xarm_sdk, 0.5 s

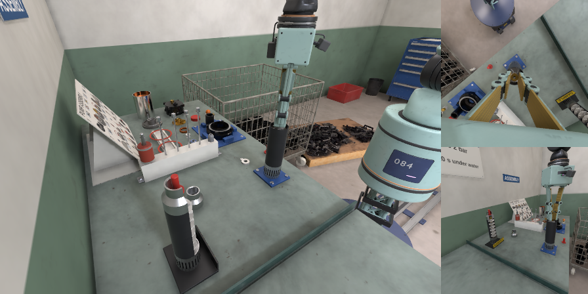R 552 -389 233, 0 0 -100, 91 42 0, 22. Base. Camera 1116 -163 508, -64 -53 -55, -63 78 -1
arm.set_servo_cartesian([551.9, -389.0, 232.8, -179.8, 0.1, 114.8])
arm.set_gripper_position(104)
base.move(0.0, 0.0, 0.0)

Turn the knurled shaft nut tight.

arm.set_servo_cartesian([551.8, -389.2, 234.1, -179.9, 0.2, 72.6])
arm.set_gripper_position(60)
base.move(-0.1, 0.1, 0.0)
